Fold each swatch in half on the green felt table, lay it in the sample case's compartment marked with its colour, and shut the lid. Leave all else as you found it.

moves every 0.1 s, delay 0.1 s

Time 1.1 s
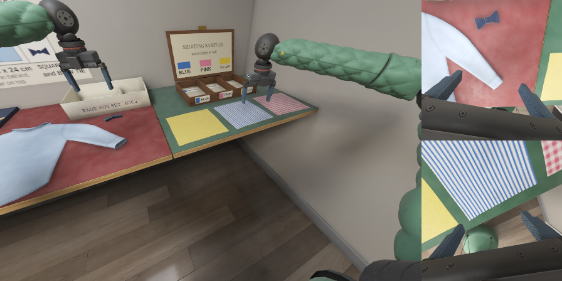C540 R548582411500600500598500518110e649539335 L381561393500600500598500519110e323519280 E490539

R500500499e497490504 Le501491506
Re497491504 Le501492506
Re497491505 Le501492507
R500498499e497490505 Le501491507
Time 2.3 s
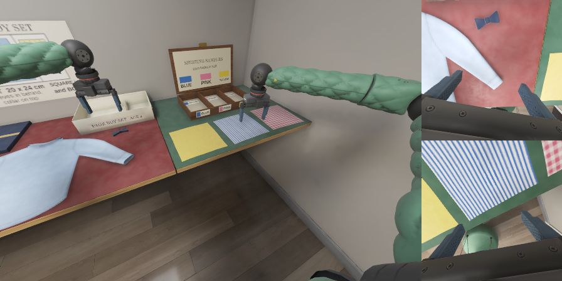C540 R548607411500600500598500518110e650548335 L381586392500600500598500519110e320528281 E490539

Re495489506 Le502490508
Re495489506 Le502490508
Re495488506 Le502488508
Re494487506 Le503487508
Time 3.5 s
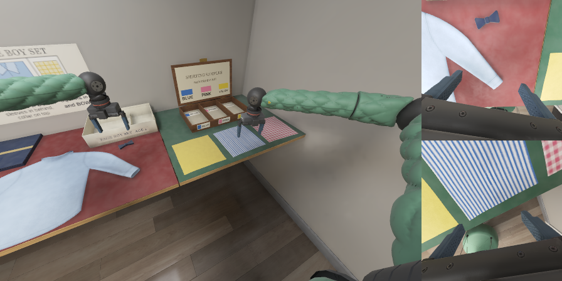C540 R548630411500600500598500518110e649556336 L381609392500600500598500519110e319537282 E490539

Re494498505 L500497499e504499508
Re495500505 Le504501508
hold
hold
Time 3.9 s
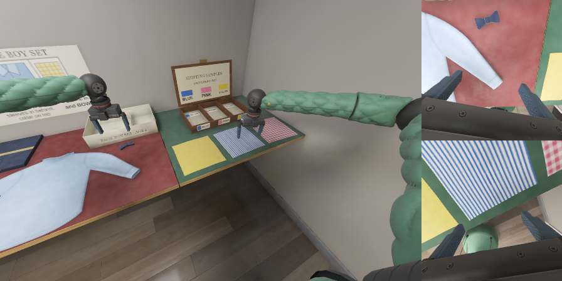C540 R548632411500600500598500518110e649557336 L381611392500600500598500519110e319537282 E490539

hold
hold
hold
B502500498
B505501495
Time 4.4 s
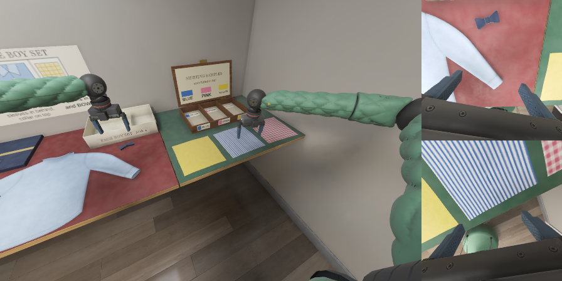C540 R548632411500600500598500518110e649557336 L381611392500600500598500519110e319537282 E490539

B507502492
B510503489
B513503486
B515504484
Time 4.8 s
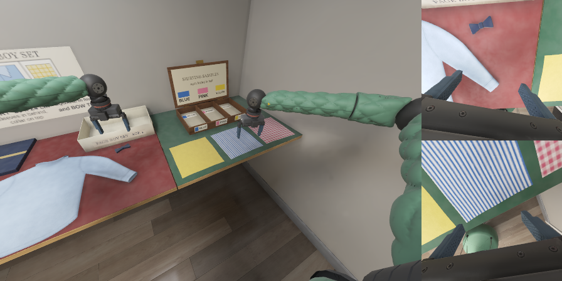C540 R548632411500600500598500518110e649557336 L381611392500600500598500519110e320537282 E490539

B518505481
B520505478
B523505475
B524506474
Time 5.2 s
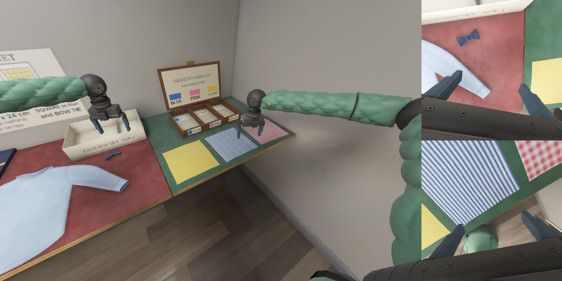C540 R548632411500600500598500518110e649557336 L381611392500600500598500519110e320537282 E490539

B527507471
B528507469
B529506468
B531507467
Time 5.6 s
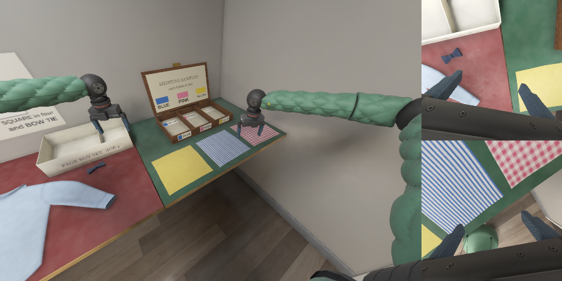C540 R548632411500600500598500518110e649557336 L381611392500600500598500519110e320537282 E490539

B532507466
B532507465
B533508464
B533508465
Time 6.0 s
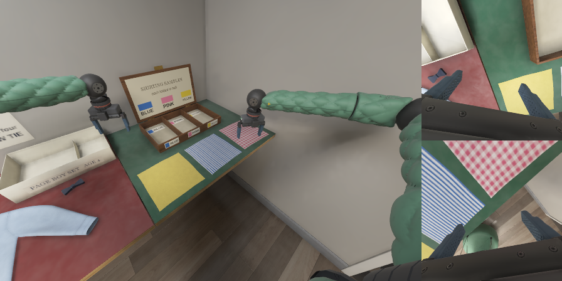C540 R548632411500600500598500518110e649557336 L381611392500600500598500519110e319537282 E490539

B533508464
B533508464
B533507465
B532507465
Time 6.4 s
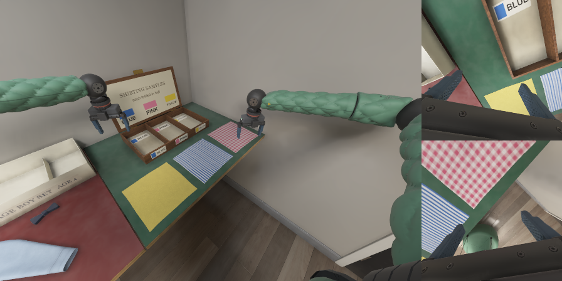C540 R549632411500600500598500518110e650557336 L381611392500600500598500519110e320537282 E490539

B530507467
B529507469
B527506471
B526506471
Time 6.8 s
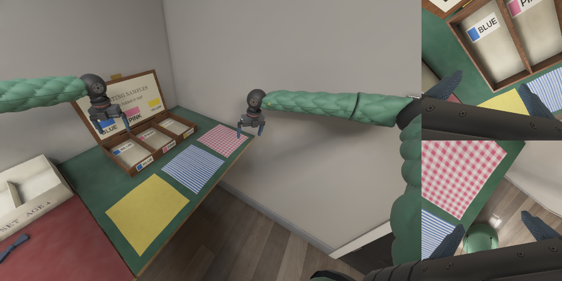C540 R548632411500600500598500518110e650557336 L381611392500600500598500519110e320537281 E490539

B524506474
B523506476
B520505478
B518504480
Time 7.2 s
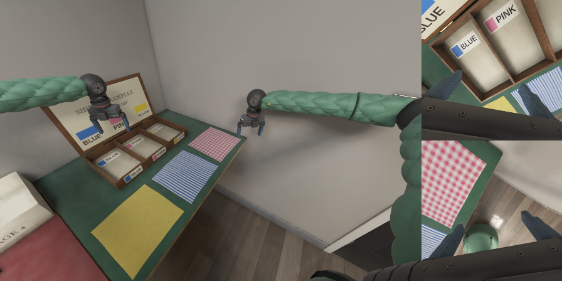C540 R548632411500600500598500518110e649557335 L381611392500600500598500519110e320537281 E490539

B515504483
B512503487
B510502490
B507502492
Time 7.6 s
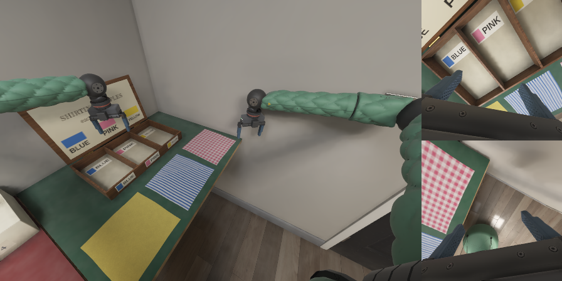C540 R548632411500600500598500518110e650557336 L381611392500600500598500519110e319537281 E490539

B504501495
hold
hold
hold
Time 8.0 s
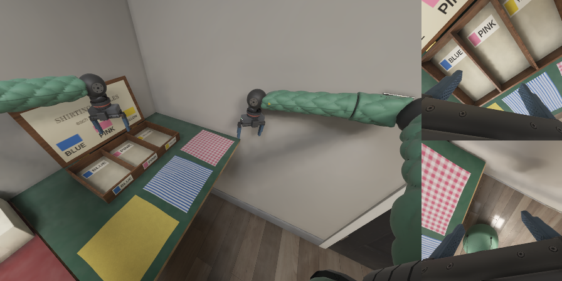C540 R548632411500600500598500518110e649557336 L381611392500600500598500519110e319537282 E490539

E504501
E523508
E552519
E578528
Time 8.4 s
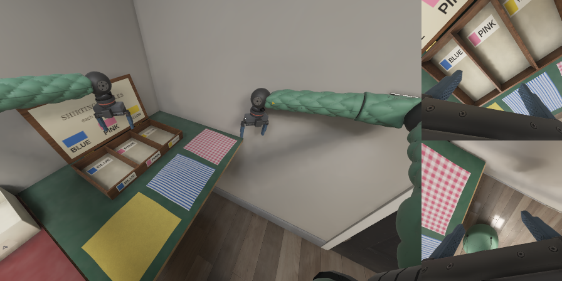C542 R563631406500600500599500511110e657556324 L394610401500600500599500511110e324537296 E494541

E586531
E571525
hold
hold
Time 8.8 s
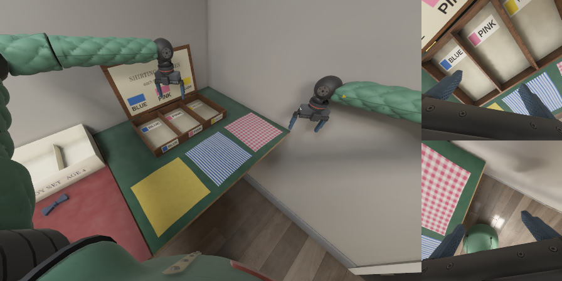C548 R615628378500600500598500479110e680553270 L453607424500600500598500480110e354534346 E512547

hold
hold
hold
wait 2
R493499497500498500500 L503501496500498500500
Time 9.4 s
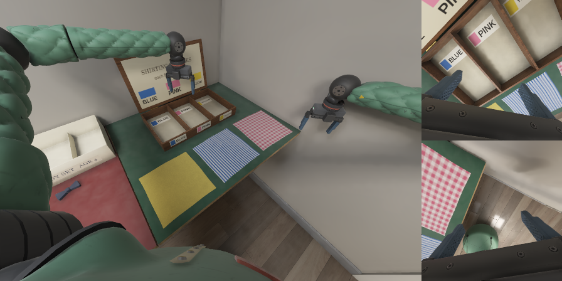C548 R618628375500600500597500477110e681553266 L458607425500600500597500477110e357534349 E513548

R485501494500496500497 L507505492500496500497
R474503490500492500500 L512510487500493500500
R466505487500489500485 L516513483500489500485
R457506484500487500500 L521516479500487500500
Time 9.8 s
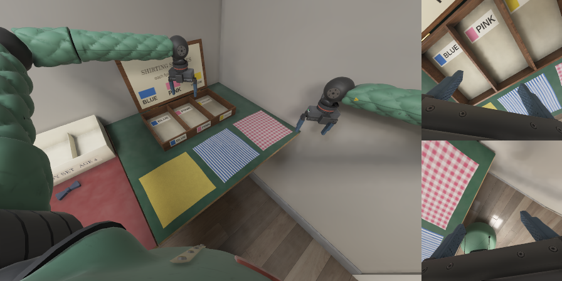C548 R609630372500600500599500488095e680554268 L463612421500600500599500488095e358535351 E513548

R453507483500486500488e490504522 L523518477500486500488e516505512
R452507482500486500500e489503524 L523519477500486500500e517503512
R452506482500486500488e488503525 L523518478500486500488
R452507482500485500500 L524519476500485500500
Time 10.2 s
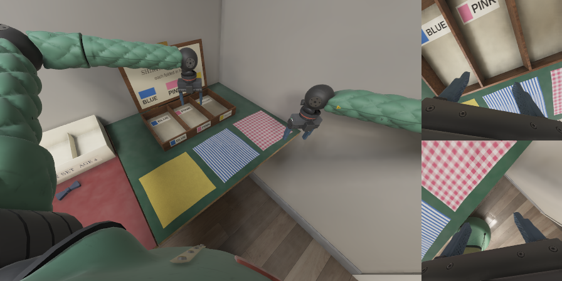C548 R588633364500600500600500509071e676555276 L473620411499600500600501509071e363536354 E513548

R451507483500485500488 L524519476500485499488
R451507483500486501500 L523519477500486499500
R451507482500485501488 L523519476500486500488
R452507482500485500500e479506532 L523519477500485500500e523506514
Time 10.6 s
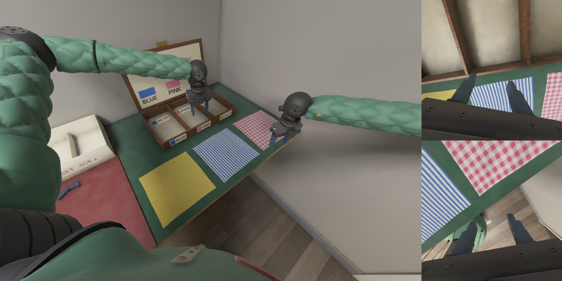C548 R567637357500600500595500531047e670557287 L483628402500600500595500531047e369539358 E513548

R452508482500486500490e476507534 L524519477500485500490
R453507482500486500500e476507533 L524518477501486500500
R454507482500486501497 L523518477501486500497
R456507483500487501500 L521517478500487499500
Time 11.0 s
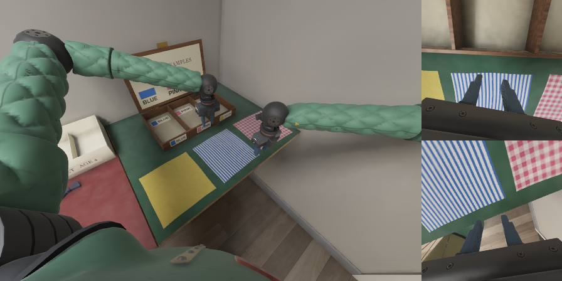C548 R547641350500600500586500550034e660560301 L494638392499600500586500551034e377541363 E513548

R460505486500488500500 L520514481500488499500
R471504489500491500500 L514511486500491500500
R481502492500494500500 L510506490500494500500
R492500495 L504502494
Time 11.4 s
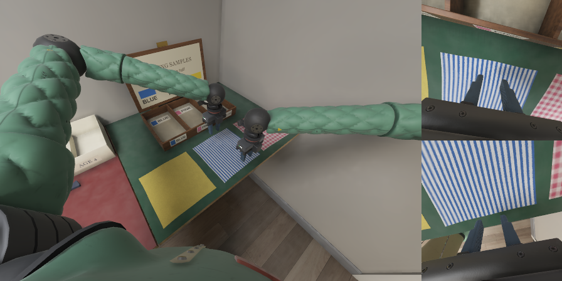C548 R534643345500600500579500562034e652562310 L500643386500600500578500562034e383545366 E513548

hold
hold
hold
R500499500
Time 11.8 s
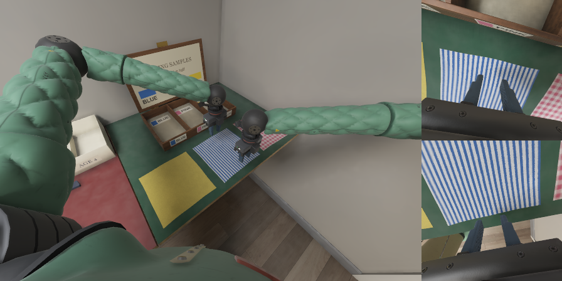C548 R533643345500600500578500562034e651562310 L500643386500600500578500563034e383545366 E513548

hold
R500498499 L501498499
hold
hold
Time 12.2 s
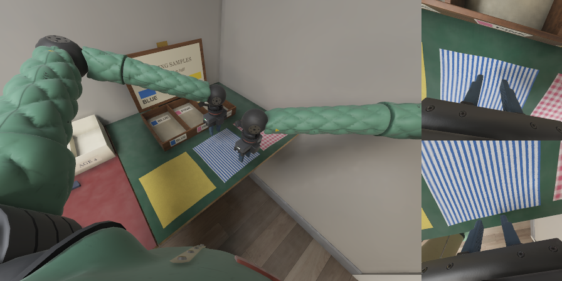C548 R533643345500600500578500562034e651562310 L501643386500600500578500563034e383545366 E513548

hold
R496499500500499500500 L495498499
R491499500 L491498500
R488499500 L488499500
R489500500 L488499500e496501498
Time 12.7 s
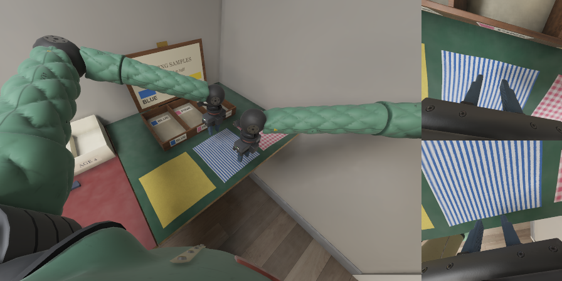C548 R531643345500600500578500563034e648563313 L498643386500600500578500563034e380545364 E513548

R493500499
hold
L501499499
hold
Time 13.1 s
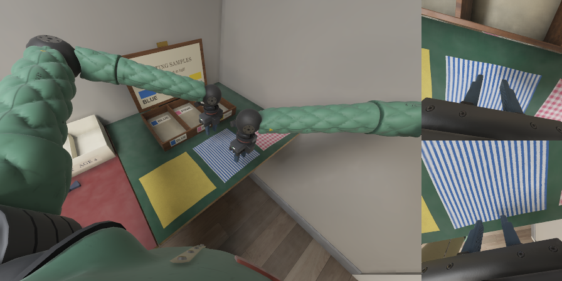C548 R528643345500600500578500563034e647563314 L496643386500600500578500563034e379544364 E513548

hold
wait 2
R501498498
hold
hold
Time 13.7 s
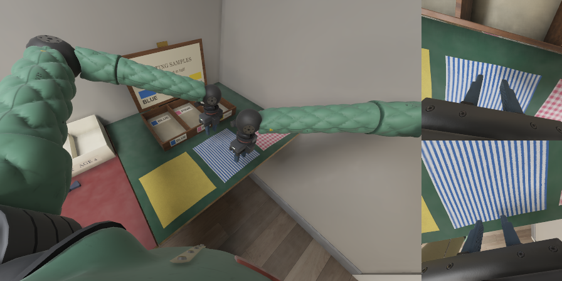C548 R529643345500600500578500563034e648563314 L496643386500600500578500563034e379544364 E513548

hold
R503506499 L502506498
R505515499500499500500 L505515498
R508524500e504512496 L507524498500499500500
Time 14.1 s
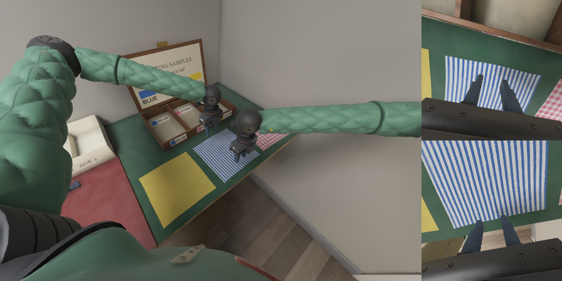C548 R529645345500600500578500563034e648565313 L496645386500600500578500563034e380546365 E513548

R509527500500499501500 L508526498
R507522500 L506522498500499500500
R504516498 L503516498
R501508498 L501509499e510506504
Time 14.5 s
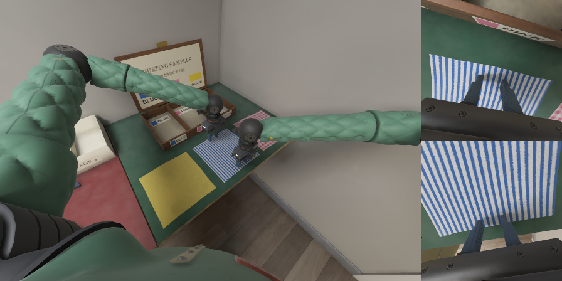C548 R532656345499600500577501564034e649570311 L499656386500600500577500564034e383552366 E513548

R500504499 L500504498e507503503
R500502499 L500502499
R500502499500500500490 L500502499500500500490
R500502500
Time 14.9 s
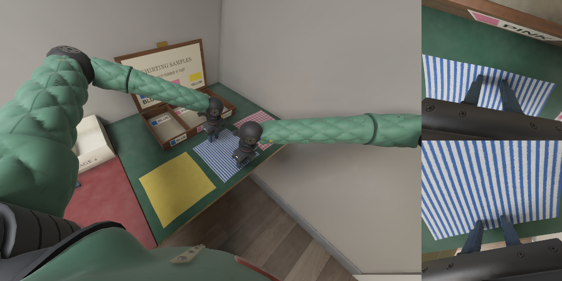C548 R532657346500600500577500564034e649570312 L499657386500600500577500564034e384552367 E513548

R499502500499500500490 L499502499500500500490
R499502500499500500490 L499502500
R499502500500500500490 L499502500500500500490
R498502500500500500490 L499502500500500500490
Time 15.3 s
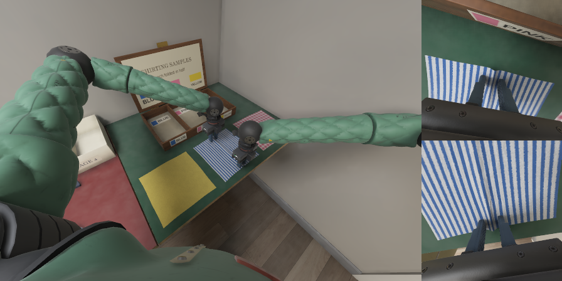C548 R532657346500600500577500564024e649570312 L499657387500600500577500564016e384552367 E513548

R498502500500500501492 L498502500500500500492
R498502501500500501493 L498502501500500500493
L498502500500500500495
R499502500500500500495
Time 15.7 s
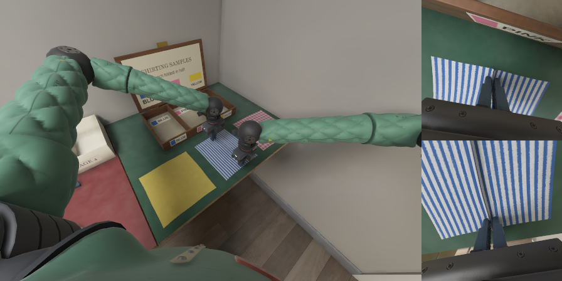C548 R532657347500600500577500564006e648570313 L498657387500600500577500564006e384552367 E513548

hold
R499502500
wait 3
R499497500 L499497499
R500491499 L499490499
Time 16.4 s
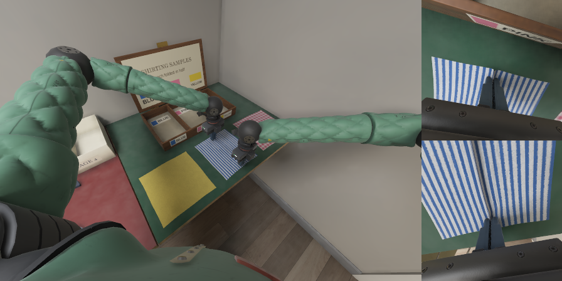C548 R532657347500600500577500564002e648570313 L498657387500600500577500564002e384552367 E513548

R500479498 L500478498
R500468497 L501468497
R500460497 L501460497e500482499
R501457498 L500456498e499479498
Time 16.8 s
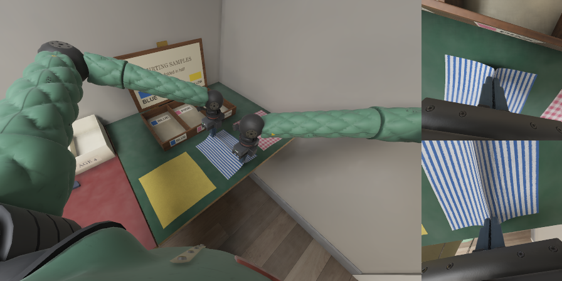C548 R532645346500600500577500564002e650564311 L498645386500600500577500564002e381546365 E513548

R501456499 L500455499e500482498
R499459498 L499459498e497485497
R495471495 L496472495
R490487491 L490487491
